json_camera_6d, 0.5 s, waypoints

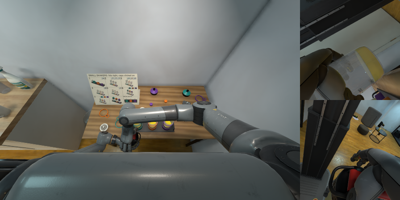R -106 249 623, 12 54 83, -29 82 -50, 96, tips 17 -21 117, 30 114 119, 6 116 120, -19 115 116. L -105 294 732, 86 -26 44, -45 -79 41, 50, tips 21 -10 122, 27 -81 123, 6 -72 128, -15 -77 121. Base. Head 0 58. Camera 1655, 0 -53 -85
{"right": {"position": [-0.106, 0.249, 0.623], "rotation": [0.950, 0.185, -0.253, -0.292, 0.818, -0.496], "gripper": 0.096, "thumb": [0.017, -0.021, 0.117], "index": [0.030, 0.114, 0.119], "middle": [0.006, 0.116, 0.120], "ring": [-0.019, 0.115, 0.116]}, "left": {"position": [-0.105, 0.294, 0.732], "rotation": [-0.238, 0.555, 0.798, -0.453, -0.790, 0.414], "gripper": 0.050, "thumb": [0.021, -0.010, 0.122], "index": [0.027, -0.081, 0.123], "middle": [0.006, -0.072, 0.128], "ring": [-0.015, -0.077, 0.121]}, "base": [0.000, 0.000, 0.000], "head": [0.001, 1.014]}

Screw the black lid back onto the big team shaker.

{"right": {"position": [-0.101, 0.255, 0.627], "rotation": [0.949, 0.189, -0.254, -0.295, 0.818, -0.493], "gripper": 0.096, "thumb": [0.017, -0.021, 0.117], "index": [0.029, 0.112, 0.120], "middle": [0.006, 0.112, 0.123], "ring": [-0.018, 0.112, 0.118]}, "left": {"position": [-0.105, 0.294, 0.732], "rotation": [-0.244, 0.555, 0.796, -0.453, -0.790, 0.412], "gripper": 0.036, "thumb": [0.020, -0.054, 0.112], "index": [0.025, -0.061, 0.121], "middle": [0.006, -0.044, 0.118], "ring": [-0.015, -0.071, 0.120]}, "base": [0.000, 0.000, 0.000], "head": [0.000, 1.013]}
